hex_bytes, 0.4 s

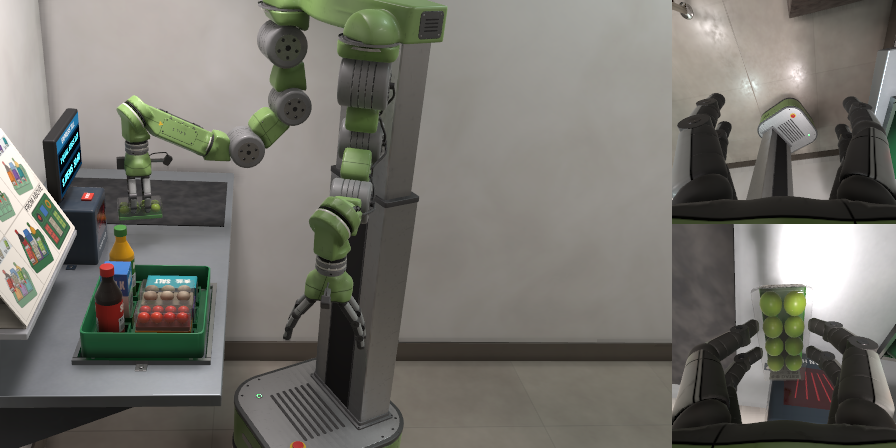R -468 855 1805, 0 100 1, 31 1 -95, 51, tips 18 -34 146, 18 33 147, -18 34 146, -18 -34 146. L 44 842 1225, 0 100 0, -99 0 11, 126, tips 18 74 147, 18 -74 147, -18 -74 147, -18 74 147. Base. Camera 968, 3 44 90, 100 -8 0

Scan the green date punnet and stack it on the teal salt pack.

7ADAF57F680B7F2A38B608008008008008008008008008008008008008047FE803800800800000800800800800800800800800800800800800800800800
